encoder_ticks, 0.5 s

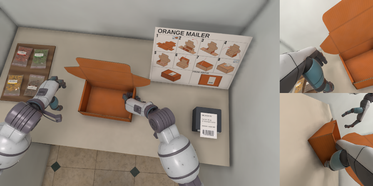R joints 55 33 -32 96 61 -57 -70, 816 -135 916, 63 0 -78, 5 100 4, 4, tips 20 62 151, 30 86 153, 6 87 154. L joints 59 32 -28 114 22 -96 40, 751 200 1035, 10 0 -100, -99 -12 -10, 77, tips 21 -10 153, 30 -106 155, 5 -107 155. Torso joints 497. Base. Camera 533 -183 1895, 31 4 -95, 12 -99 0
2678,2423,1681,3143,2748,1397,1248,4,20,62,151,30,86,153,6,87,154,2719,2410,1732,3344,2300,955,2508,77,21,-10,153,30,-106,155,5,-107,155,497,0,0,2048

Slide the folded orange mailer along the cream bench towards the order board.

2677,2424,1681,3145,2746,1397,1249,0,21,78,144,30,77,151,6,82,153,2719,2411,1732,3346,2300,953,2507,77,21,-9,153,30,-106,155,5,-108,155,497,0,0,2048
